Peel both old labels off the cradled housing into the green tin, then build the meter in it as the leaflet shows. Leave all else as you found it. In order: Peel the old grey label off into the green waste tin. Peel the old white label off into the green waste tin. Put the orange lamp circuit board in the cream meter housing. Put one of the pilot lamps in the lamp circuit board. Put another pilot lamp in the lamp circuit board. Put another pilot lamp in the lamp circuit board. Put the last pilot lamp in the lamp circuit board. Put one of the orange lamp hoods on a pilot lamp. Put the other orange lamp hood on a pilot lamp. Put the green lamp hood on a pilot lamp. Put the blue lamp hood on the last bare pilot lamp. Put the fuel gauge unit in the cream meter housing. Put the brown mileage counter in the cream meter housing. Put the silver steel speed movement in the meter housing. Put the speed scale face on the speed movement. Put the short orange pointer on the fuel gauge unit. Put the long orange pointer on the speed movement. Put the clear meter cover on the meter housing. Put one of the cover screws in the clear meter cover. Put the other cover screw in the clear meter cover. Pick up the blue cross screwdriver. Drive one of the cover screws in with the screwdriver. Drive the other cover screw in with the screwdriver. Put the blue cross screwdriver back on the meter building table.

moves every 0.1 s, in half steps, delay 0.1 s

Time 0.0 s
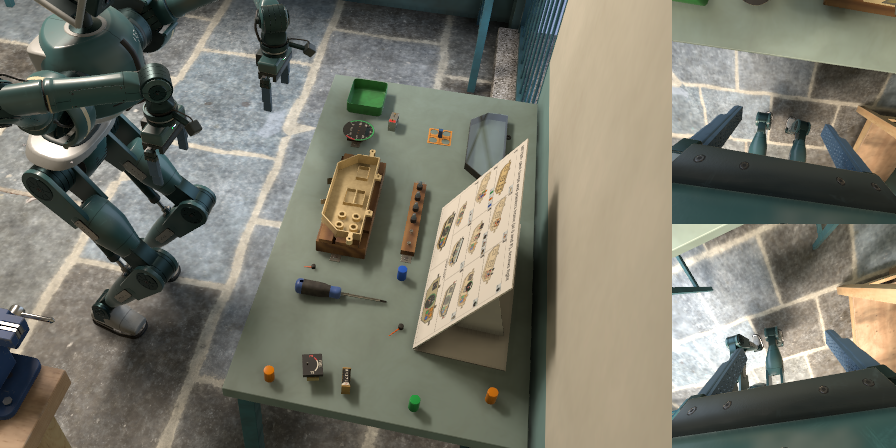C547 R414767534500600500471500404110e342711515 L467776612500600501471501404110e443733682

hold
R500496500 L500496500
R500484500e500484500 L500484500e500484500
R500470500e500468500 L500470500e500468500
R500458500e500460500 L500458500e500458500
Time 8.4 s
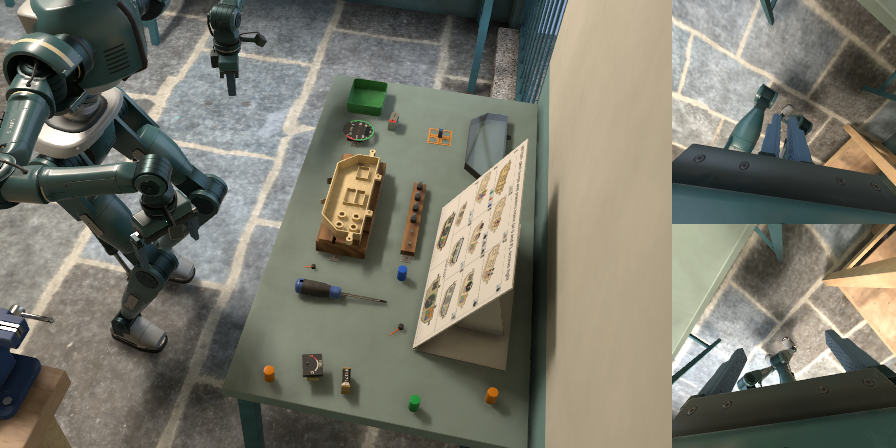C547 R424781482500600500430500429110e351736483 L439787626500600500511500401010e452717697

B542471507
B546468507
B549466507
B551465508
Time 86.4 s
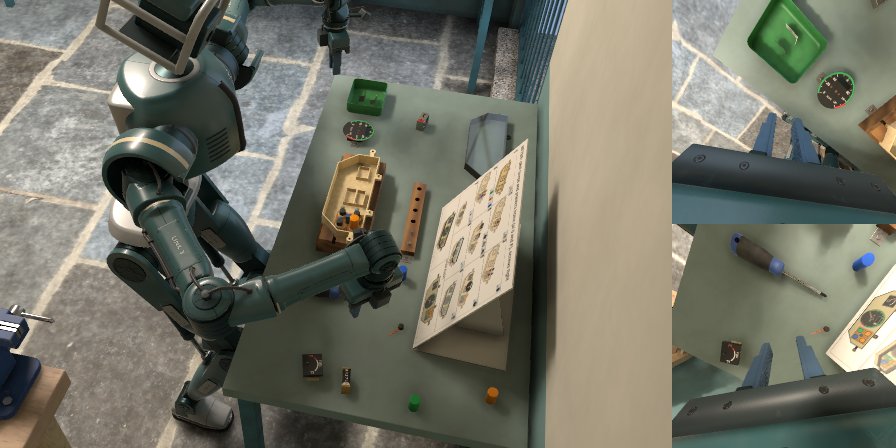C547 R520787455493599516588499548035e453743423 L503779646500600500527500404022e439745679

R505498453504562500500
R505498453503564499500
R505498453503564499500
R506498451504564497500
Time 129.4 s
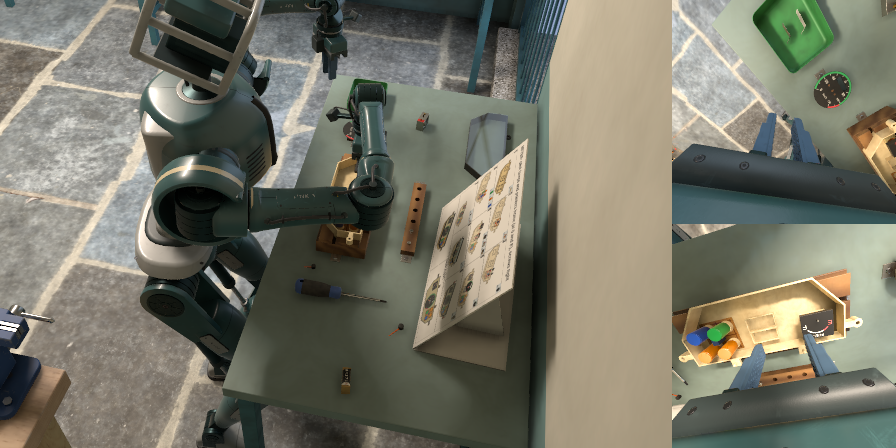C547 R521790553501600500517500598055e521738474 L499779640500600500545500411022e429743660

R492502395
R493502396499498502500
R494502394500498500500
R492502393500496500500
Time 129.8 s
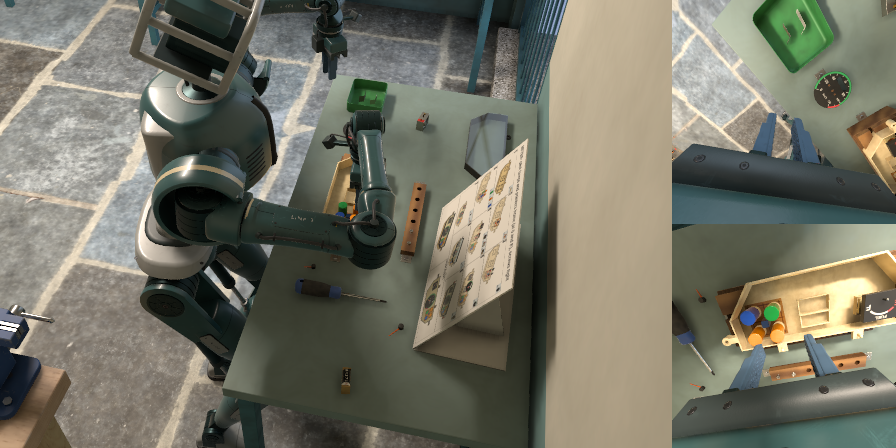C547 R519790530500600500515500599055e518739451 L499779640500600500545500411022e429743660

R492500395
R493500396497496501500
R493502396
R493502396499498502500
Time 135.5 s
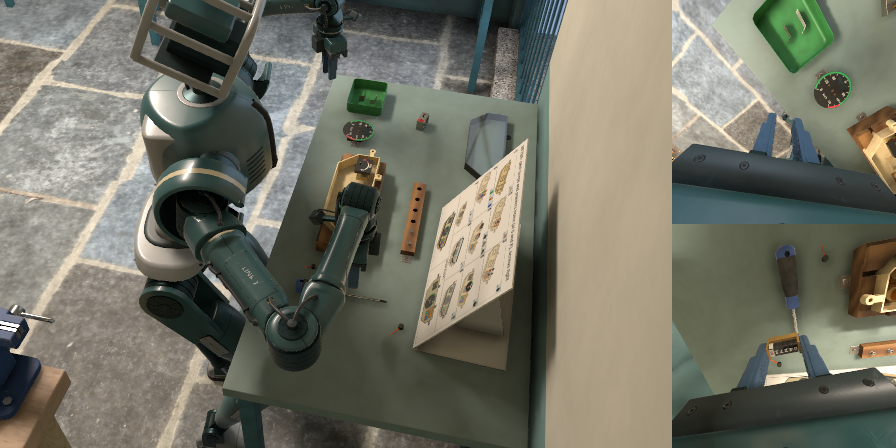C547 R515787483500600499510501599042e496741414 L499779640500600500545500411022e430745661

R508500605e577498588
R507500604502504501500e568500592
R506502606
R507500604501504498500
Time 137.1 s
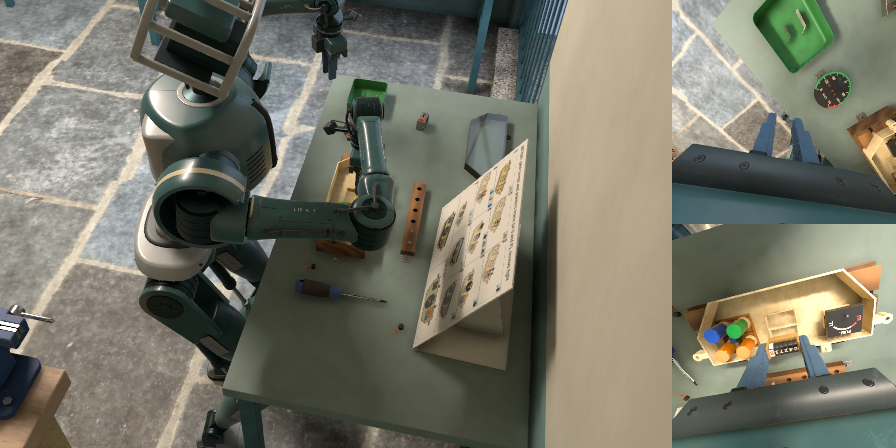C547 R519792549500600500518500598042e521743474 L499779640500600500545500411022e430745661

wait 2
R498502499
R498506499
R500510500500502500500
R500510500
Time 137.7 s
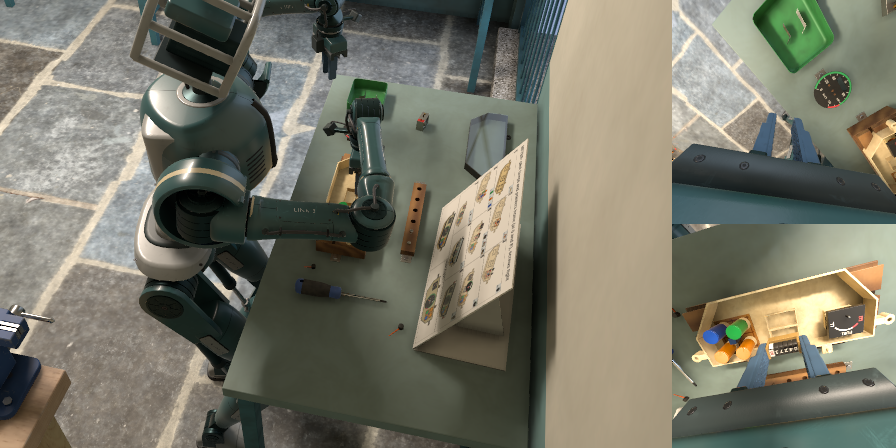C547 R519793549500600500518500598042e521743474 L499779640500600500545500411022e430745661

R500510500
R500510500
R500510500
R500510500
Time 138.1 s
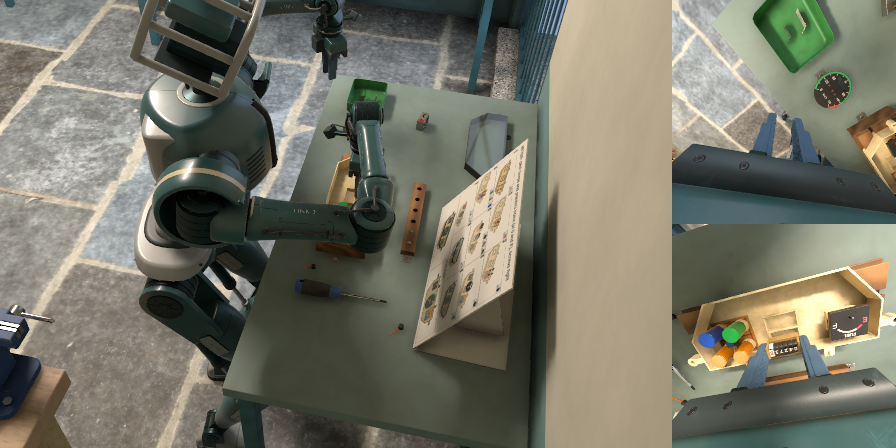C547 R519795549500600500519500598042e520744474 L499779640500600500545500411022e430745661

R500510500
R500510500
R500510500
R500510500
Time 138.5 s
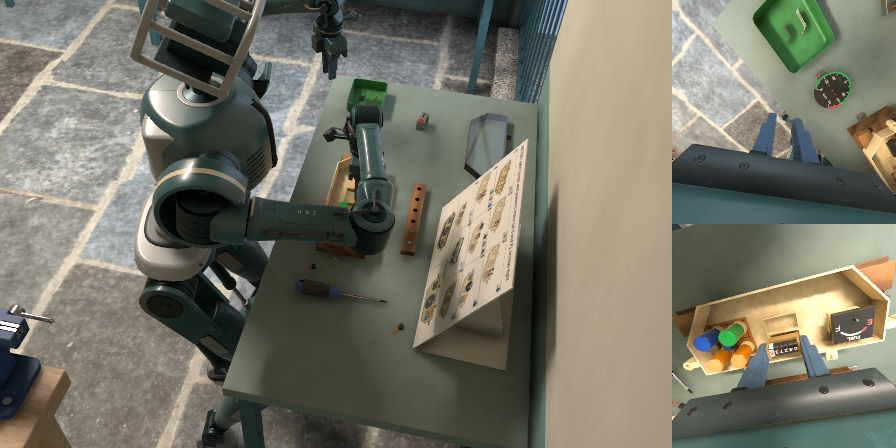C547 R519798549500600500519500598042e520745474 L499779640500600500545500411022e430745661

R500510500
R500510500
R500512500
R500510500
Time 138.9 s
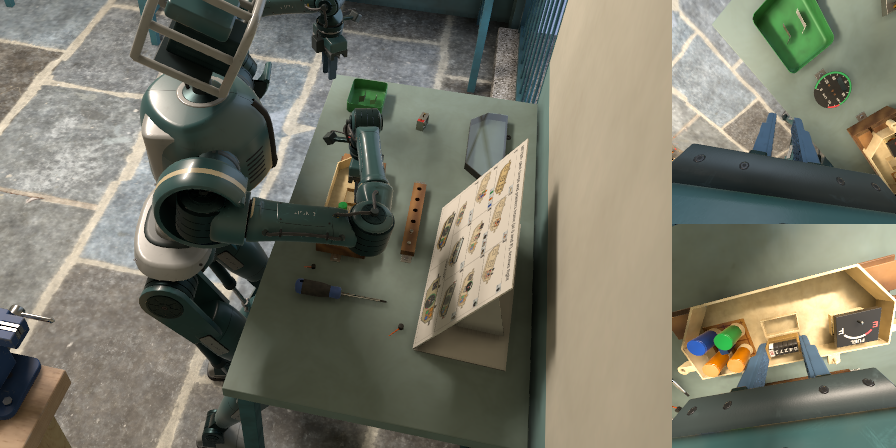C547 R519800549500600500519500598042e520746474 L499779640500600500545500411022e430745661

R500506500
hold
hold
R501504498500500500510
R501504498500500500507
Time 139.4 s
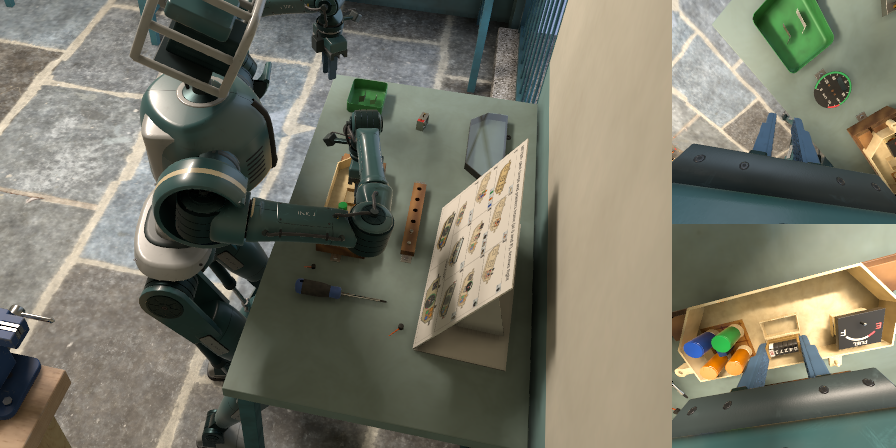C547 R519801549500600500519500598046e520747474 L499779640500600500545500411022e430745661

R500502500
hold
R500494500 L503502499500494500535
R500486500 L510504499500486500500
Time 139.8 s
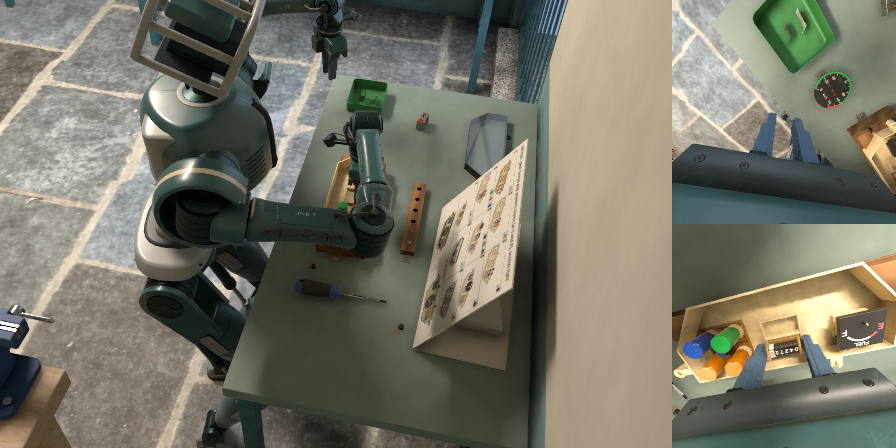C547 R519801549500600500519500598049e520747474 L500779640500600500547500412024e430745661

R500472500 L520508497500472500500
R500454500 L532512495500456500500
R497446485500488500500 L539514492500446500500
R492452452500468500500 L542516491498442499500
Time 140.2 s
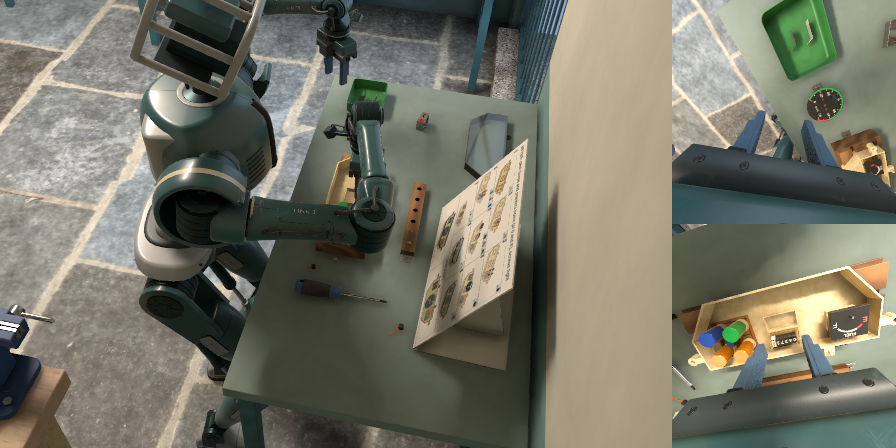C547 R519792548500600500515500599049e521742472 L506782639500600500571500430057e436741662

R488466423500452500500 L542516491498440499500
R486482405500442500500 L543516492500438500500
R482492399500438500500 L543516492500440500500
R483494397500438500500 L542516491498440499500
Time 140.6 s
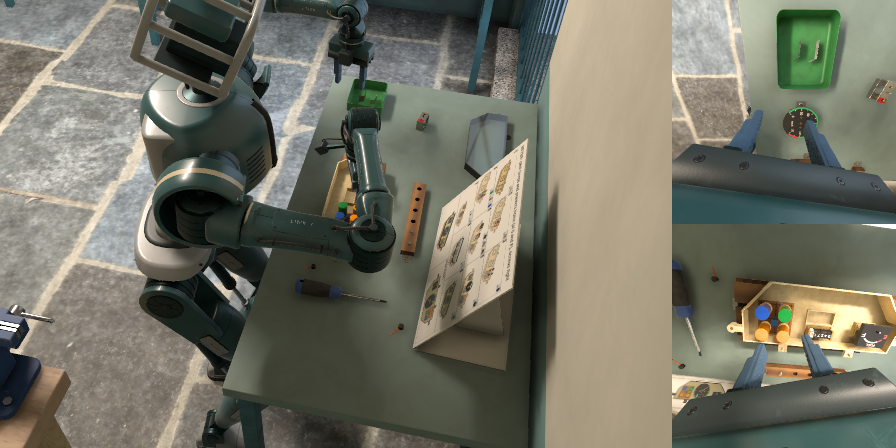C547 R516787529501600501474500596049e519740453 L515786637500600500595500469057e445736663

R483494395497438501500 L542516491498440499500
R483494395497436501500 L543516492500440500500
R483494397499436502500 L542516494500440500500
R483494397499438502500 L542516494500440500500
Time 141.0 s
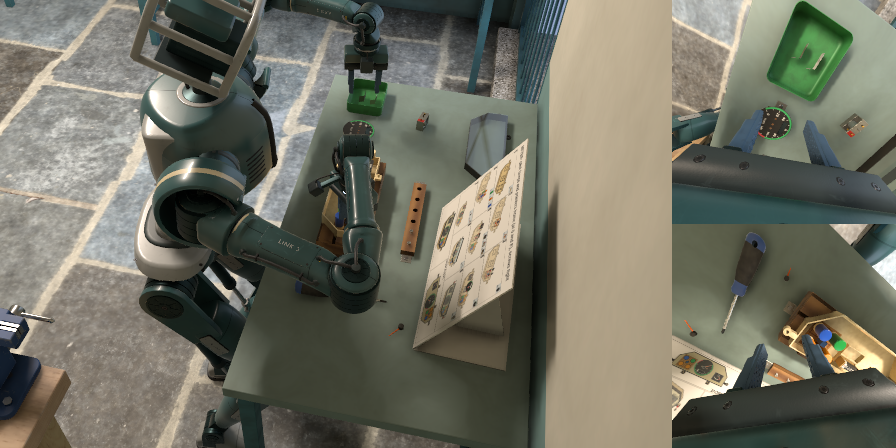C547 R513785508501600500436500577049e513740436 L524789636500600500600500509057e452733662

R482494396500438500500 L543516492500440500500e542482491
R484494396500436500500 L543516492500438500500e542482491
R484494396497436501500 L543514492501438498500e542486489
R483494397497438501500 L542516491500440500500e541488488
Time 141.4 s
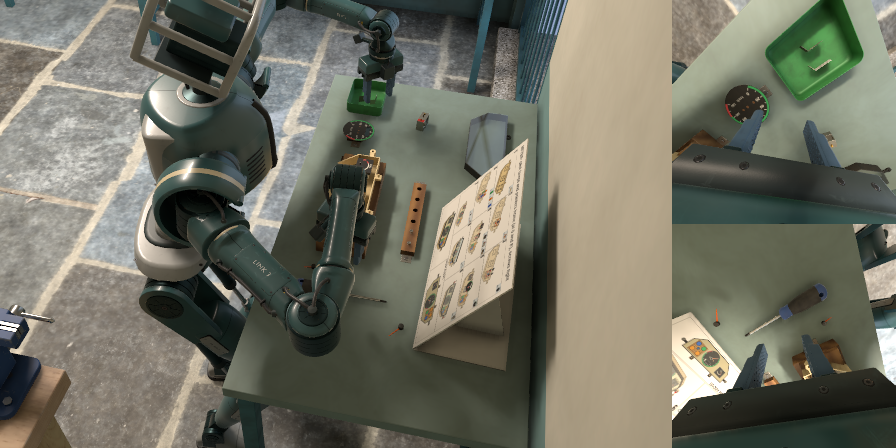C547 R509784485500600501408500539049e496739414 L533793634500600500584500554057e462730660

R482494396500436500500 L541518493498440499500e542490486
R482494396500436500500 L539520492498440499500e540492485
R483494395497436501500 L533522493500444500500
R484492396497436501500 L528520495500452500500
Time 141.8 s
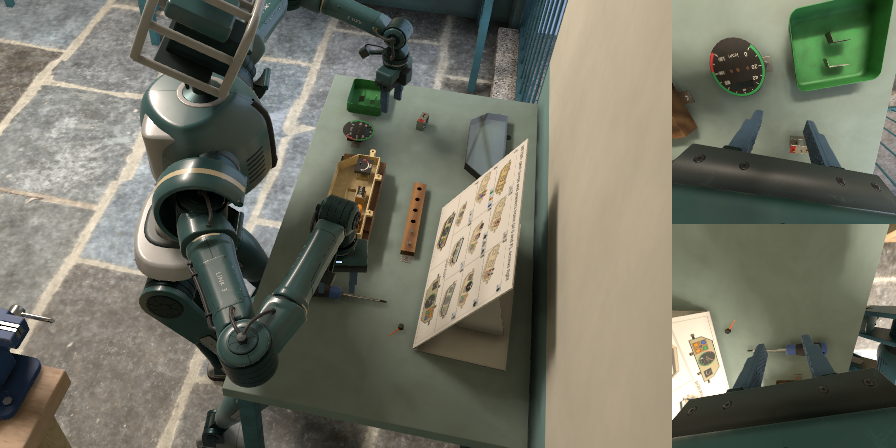C547 R505782462500600501400501492049e471737398 L542797632500600500552500585057e472728657

R483492397500436500500 L520518497500464500500
R482494396500436500500 L513512498501478498500
R483494395500436500500 L505508498501488498500
R483492397497436501500
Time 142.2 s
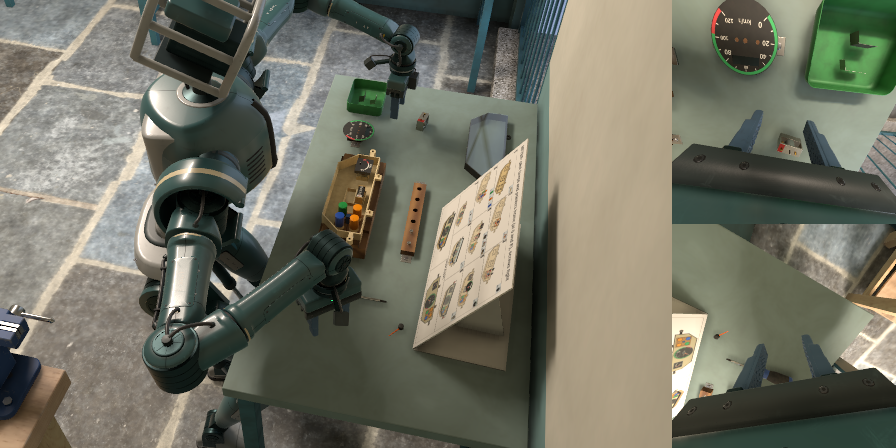C547 R501781436500600501419501442049e439732393 L546800631500600500529500596057e477728655

R485494403498440499500e432498508
R487496415500446500500e445500509
R490496435500458500500
R493496459497472501500
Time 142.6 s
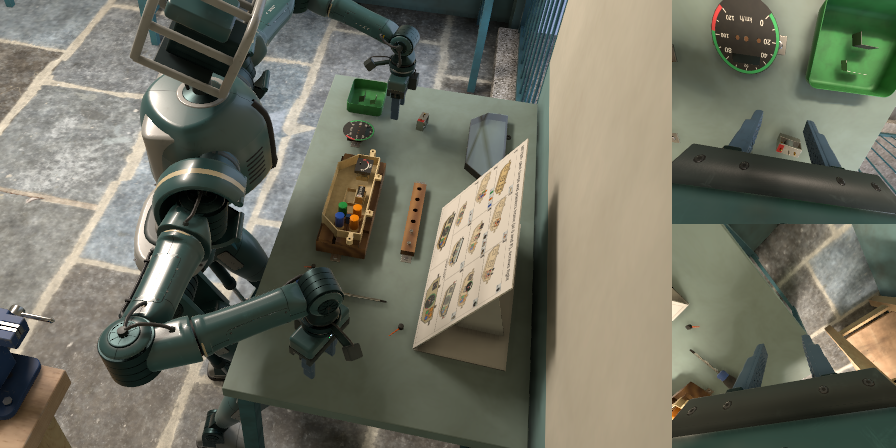C547 R498780418500600501448501415049e426731395 L546800631500600500529500596057e477728655

R496498477497484501500
hold
hold
R500500500
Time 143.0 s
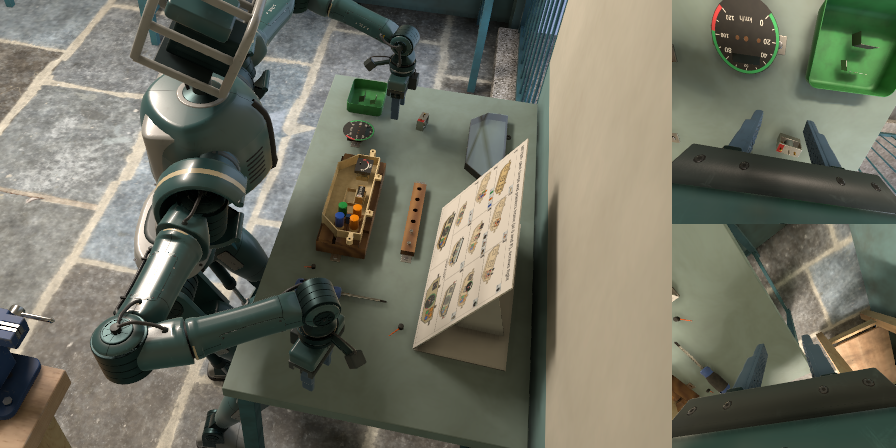C547 R498779415500600500454500411049e425731395 L546800632500600500529500596057e477728655

hold
L506500501
L518500501500504500500
L536500501499508502500
L555502503499512502500
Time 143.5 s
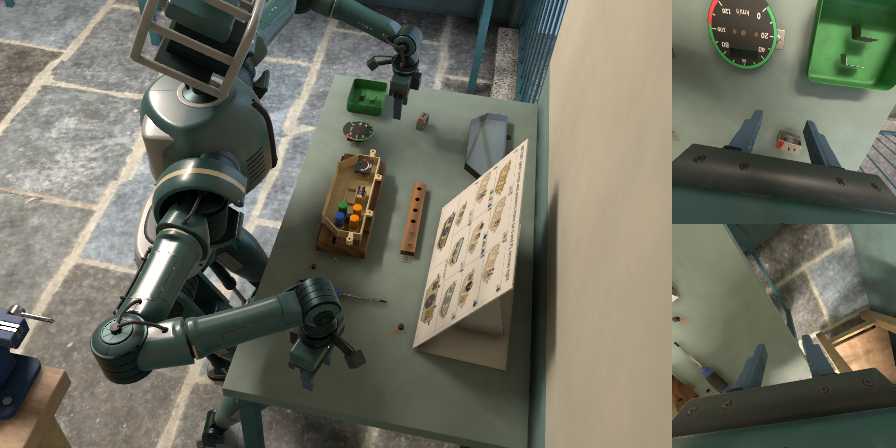C547 R498779415500600500454500411049e425731395 L549800632500600500531500595057e478728654

L563502502500516500500
L556502501500514500500
L542500503500510500500e535494474
L529500502501506498500
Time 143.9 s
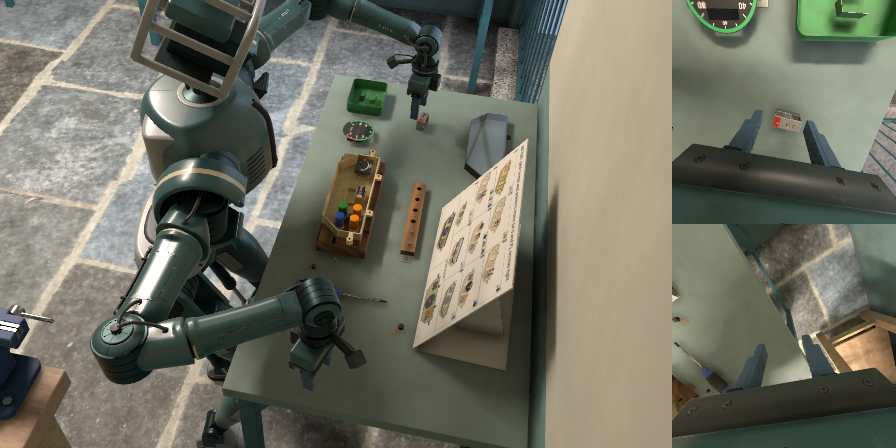C547 R498779415500600500454500411049e425731395 L562801632499600500542501591057e491727646

L517500502501504498500
hold
L500500500
hold
hold
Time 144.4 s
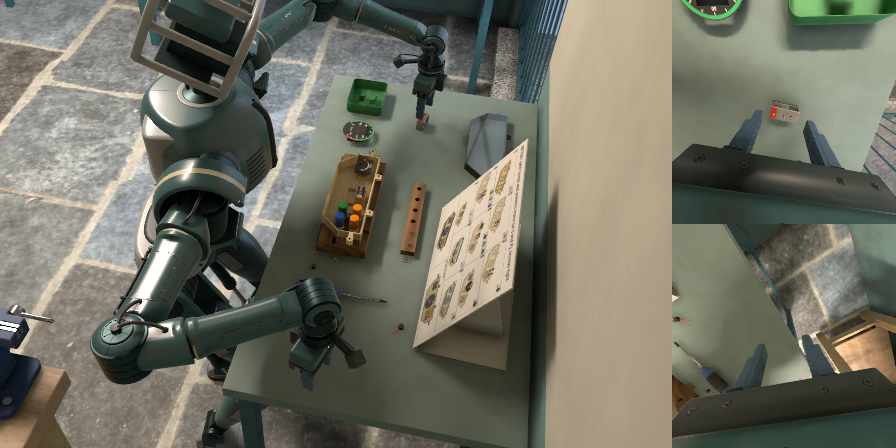C547 R498779415500600500454500411049e425731395 L564801633500600500543500590057e493727645

hold
L499514502498498499495
L497528501
L497534501
L500532500
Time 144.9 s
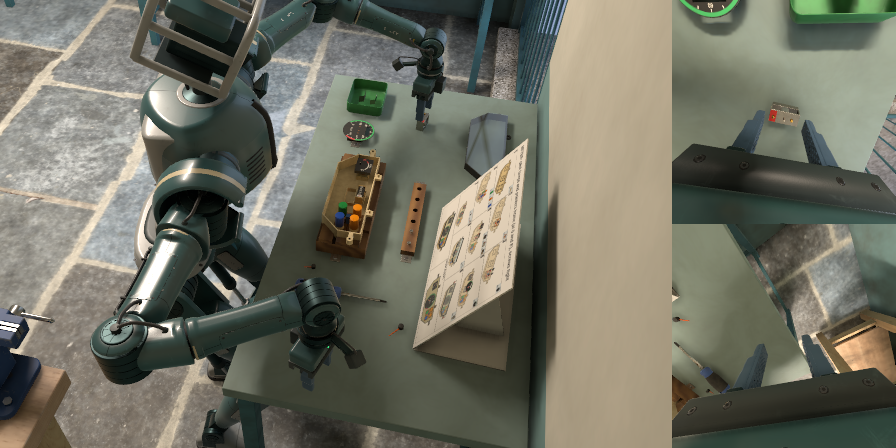C547 R498779415500600500454500411049e425731395 L564805633500600499542501591052e493729645

L500530500
L500524500
L500514500
hold
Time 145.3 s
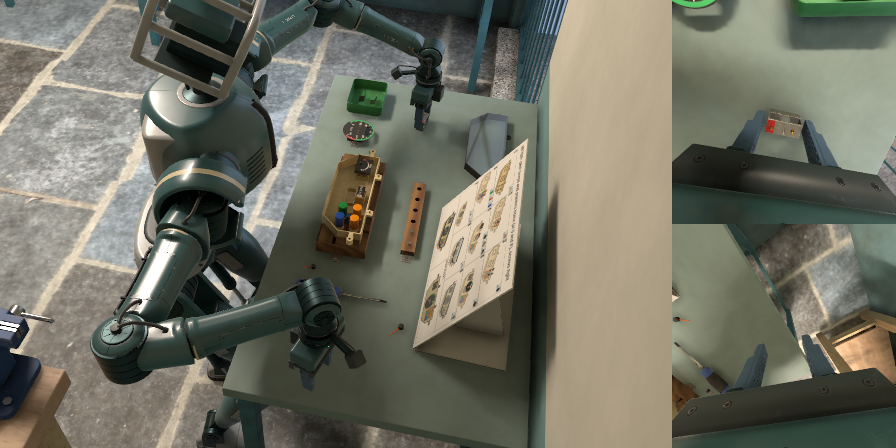C547 R498779415500600500454500411049e425731395 L564811633500600499542501591052e494731645

hold
L500500500500500500494
hold
L500500500500500500494
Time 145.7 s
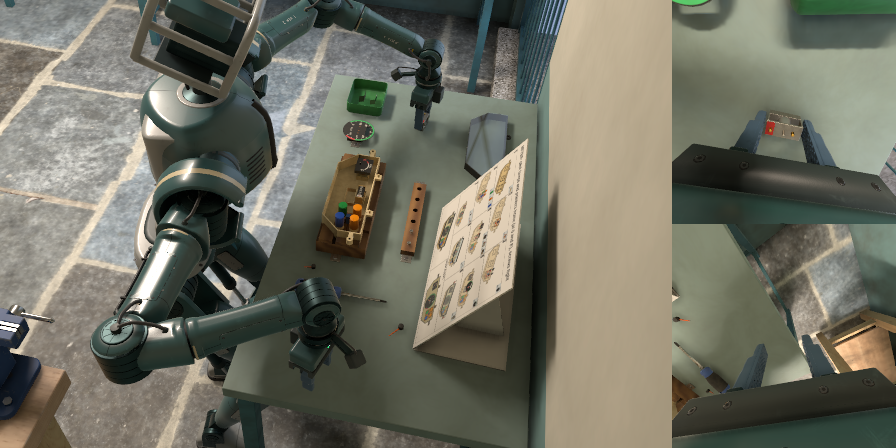C547 R498779415500600500454500411049e425731395 L564811633500600499542501591046e494731645

L500500500500500500494
L500500500500500500494
hold
L500500500500500500494
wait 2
L500488500
L499474497500504500500
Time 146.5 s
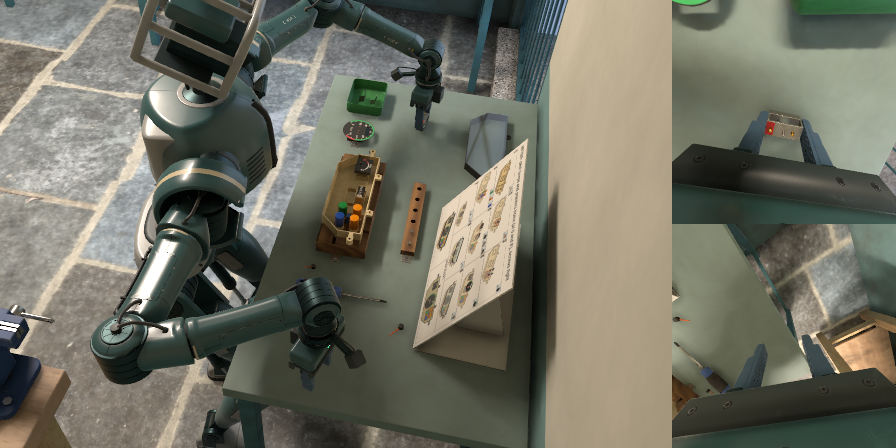C547 R498779415500600500454500411049e425731395 L564810633500600499542500591044e494731645

L495452488500518500500
L488436480500536500500
L481430472500550500500
L476436464500558500500
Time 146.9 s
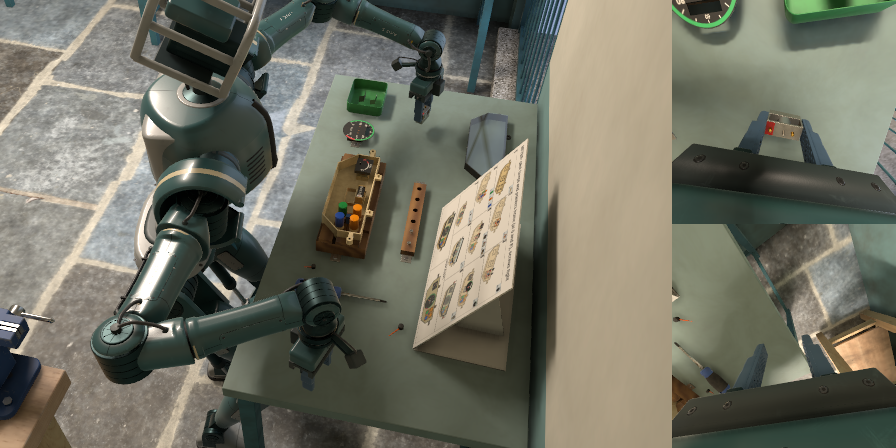C547 R498779415500600500454500411049e425731395 L562799630500600499559500581044e490727647

L476446457502562501500
L472456451500564500500e488478505
L467472443500564500500
L462484440500562500500
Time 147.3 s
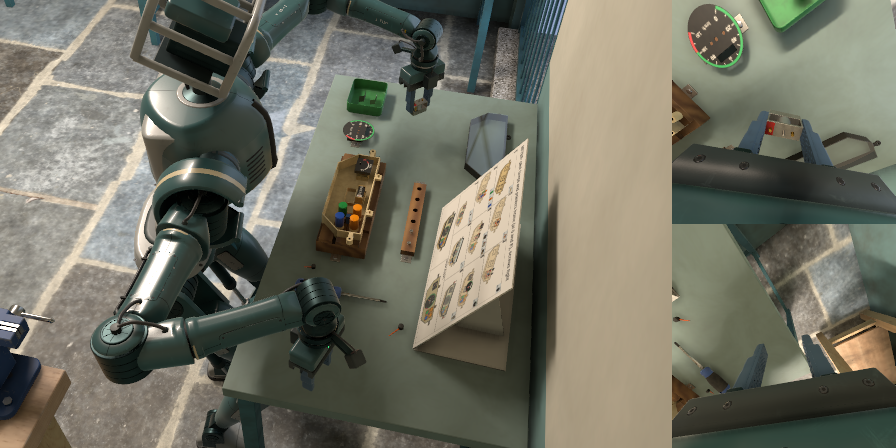C547 R498779415500600500454500411049e425731395 L556788620500600500590500544044e487722648

L462494436500562500500
L460498432500562500500
L459500429500562500500
L461500430500560500500
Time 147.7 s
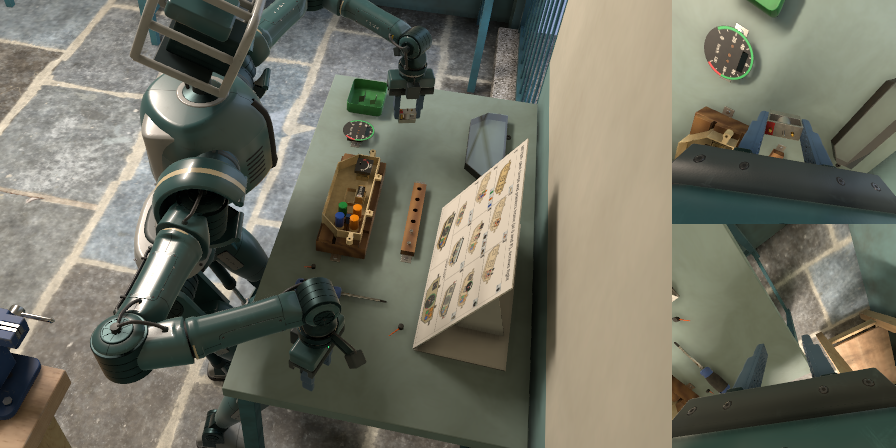C547 R498779415500600500454500411049e425731395 L547787605500600500600500497044e487722648

L460500432499560502500e513490489
L458500431499562502500e518490485
L459500429500562500500e521492482
L461500430500562500500e521490482
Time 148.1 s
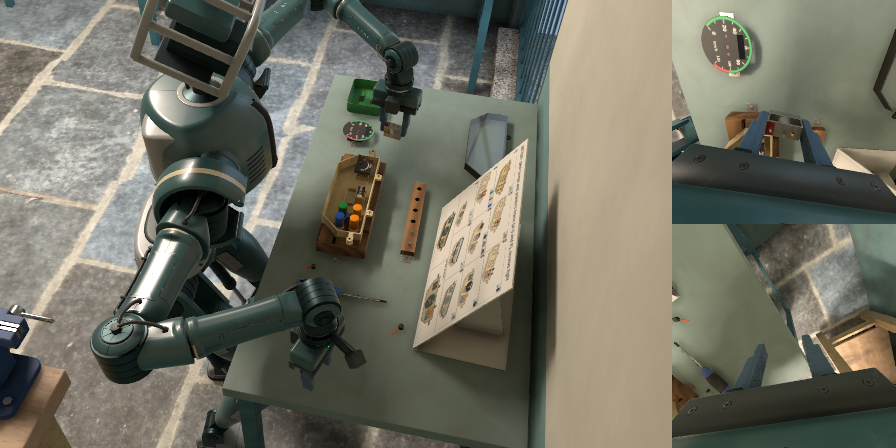C547 R498779415500600500454500411049e425731395 L538787589500600500587500451044e491720645

L460500432500562500500
L460500432500562500500
L460500432500562500500
L459500429499562502500
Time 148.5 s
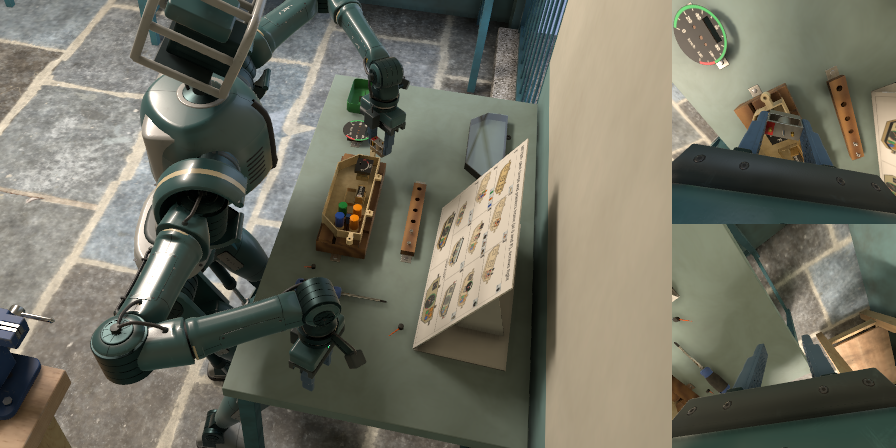C547 R498779415500600500454500411049e425731395 L531787576500600501560500420044e496719641

L459500429499562502500
L460500432498560499500e535492457
L461498433498560499500e534488455
L463502439500558500500e534492450
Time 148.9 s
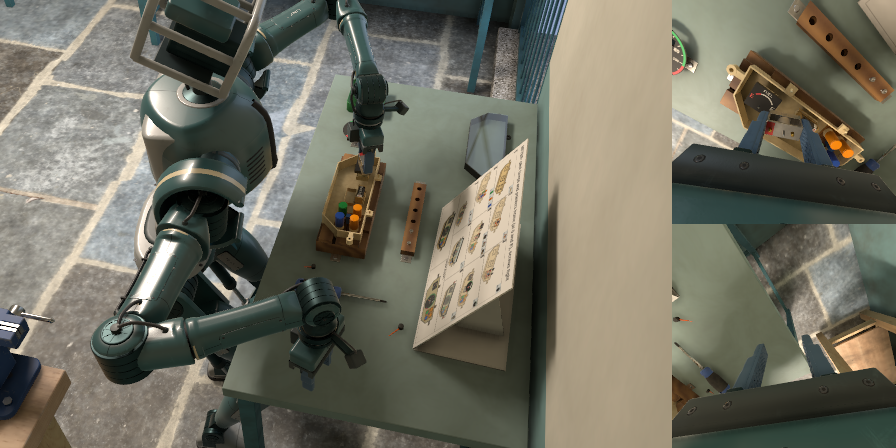C547 R498779415500600500454500411049e425731395 L522787561500600500516500401044e504718632

L472516455500544500500
L483528472499528502500
L492528489499514502500
L499522497
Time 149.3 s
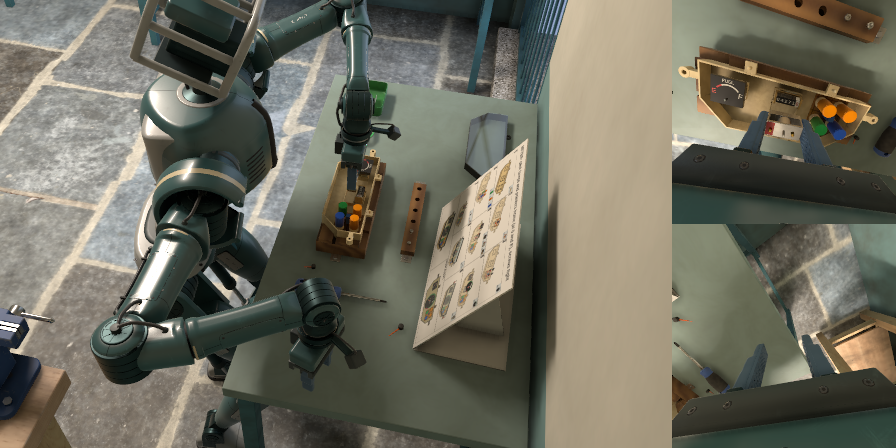C547 R498779415500600500454500411049e425731395 L515791550500600500480500402044e510719623

L500512500
hold
hold
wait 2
L499502502
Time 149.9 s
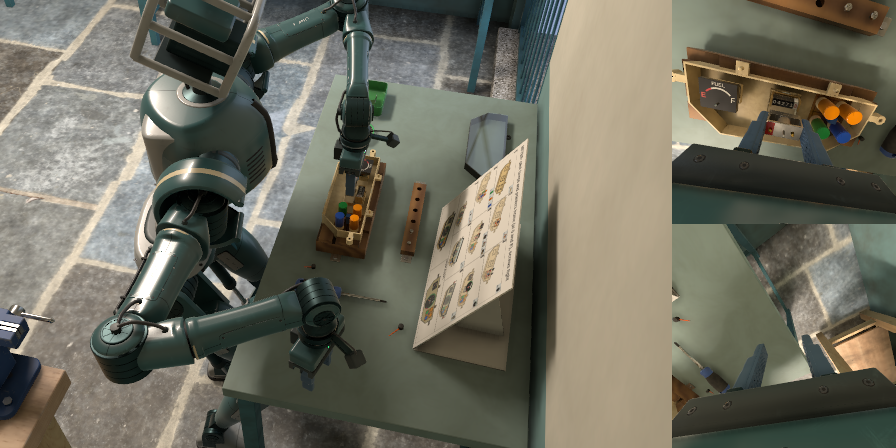C547 R498779415500600500454500411049e425731395 L515793550500600500480500402044e511720623

L499506502
L498508504
L498508504500498500500
L499510502
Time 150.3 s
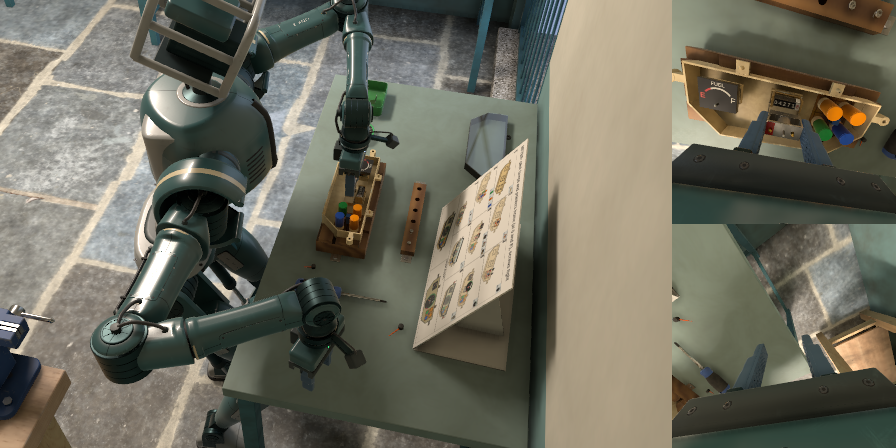C547 R498779415500600500454500411049e425731395 L515795550500600500480500402044e511721623

L499510502
L500510500
L500510500
L500510500
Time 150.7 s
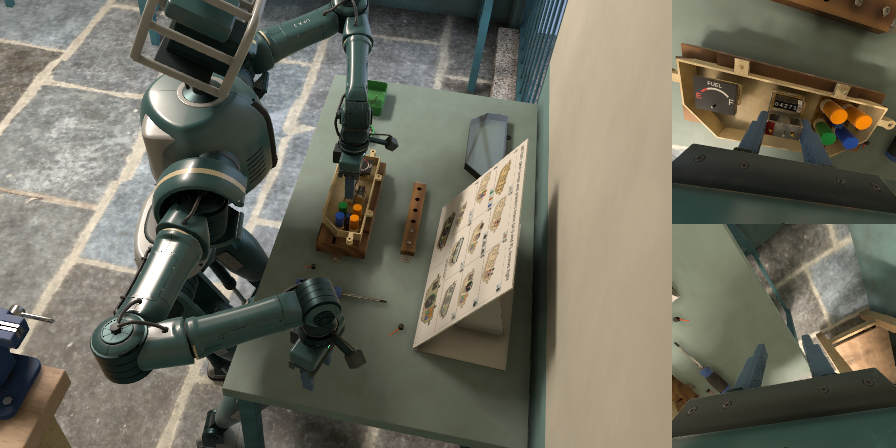C547 R498779415500600500454500411049e425731395 L515797551500600500481500402044e511722623

L500510500
L500510500
L500510500
L500510500
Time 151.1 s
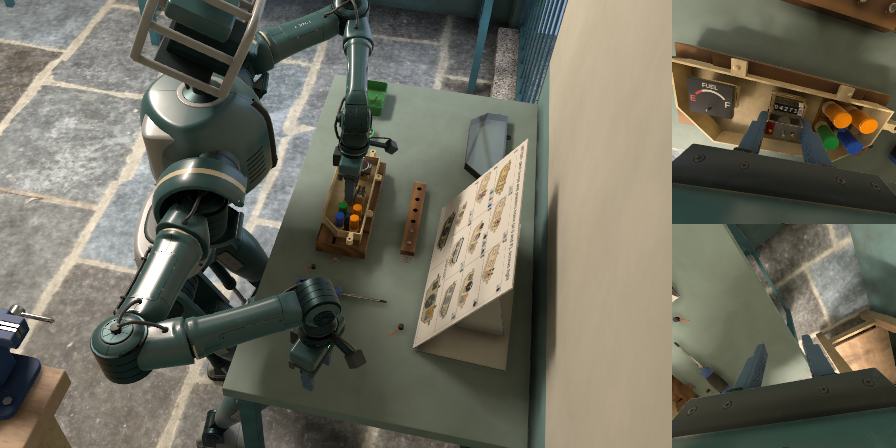C547 R498779415500600500454500411049e425731395 L515800551500600500481500402044e511724623

L500510500
L500508500
hold
L500500500
